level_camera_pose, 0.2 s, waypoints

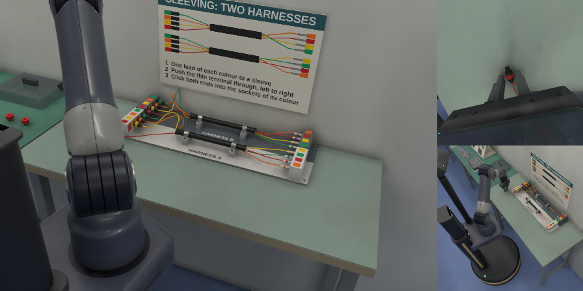R -347 672 1053, -1 100 0, 6 0 100, 25. Base. Camera 691, 3 55 83, 100 -6 0
R413668513499600500506500600025 B500500500

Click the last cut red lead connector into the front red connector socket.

hold
